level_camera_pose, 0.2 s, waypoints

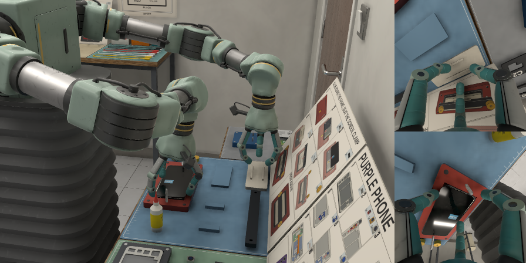R -62 545 931, -19 98 3, -97 -19 17, 89, tips 0 -53 146, 45 26 146, -45 26 146. L 176 534 1064, 0 100 0, 16 0 99, 42, tips 0 29 146, 25 -15 146, -25 -15 146. Base. Camera 583, 1 40 92, 100 -2 0
R484636483481598503403481517089t500500500i500500500m500500500 L544634516500600500516500599042t500500500i500500500m500500500 B500500500

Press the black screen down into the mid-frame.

R483637483480598503403480517088t500502500 L544634516500600500517500599043
